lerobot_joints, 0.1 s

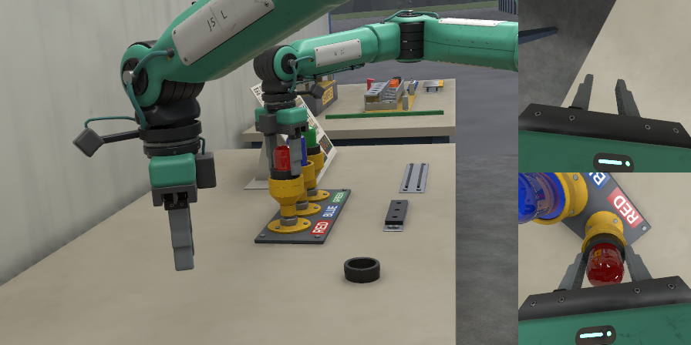R joints 97 38 -97 92 -84 87 -2, 635 -195 139, 0 1 -100, -82 57 0, 57. L joints -43 134 28 94 121 -68 45, 603 406 182, 0 1 -100, 36 -93 0, 34. Torso joints 586. Base. Camera 297 1076 442, 29 -93 -23, -96 -28 -8
{"right_j1.pos": 97.5, "right_j2.pos": 38.1, "right_j3.pos": -97.3, "right_j4.pos": 91.9, "right_j5.pos": -84.1, "right_j6.pos": 86.8, "right_j7.pos": -2.2, "right_grip.pos": 52, "left_j1.pos": -42.6, "left_j2.pos": 134.1, "left_j3.pos": 28.3, "left_j4.pos": 94.0, "left_j5.pos": 121.4, "left_j6.pos": -67.6, "left_j7.pos": 45.3, "left_grip.pos": 31, "t1.pos": 585.8, "forward.pos": 0.0, "left.pos": 0.0, "turn_left.pos": 0.0}

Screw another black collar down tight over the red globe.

{"right_j1.pos": 97.6, "right_j2.pos": 38.0, "right_j3.pos": -97.6, "right_j4.pos": 91.8, "right_j5.pos": -84.0, "right_j6.pos": 86.7, "right_j7.pos": 14.3, "right_grip.pos": 47, "left_j1.pos": -42.7, "left_j2.pos": 134.1, "left_j3.pos": 28.3, "left_j4.pos": 94.0, "left_j5.pos": 121.3, "left_j6.pos": -67.6, "left_j7.pos": 45.3, "left_grip.pos": 31, "t1.pos": 586.0, "forward.pos": 0.1, "left.pos": 0.0, "turn_left.pos": 0.0}
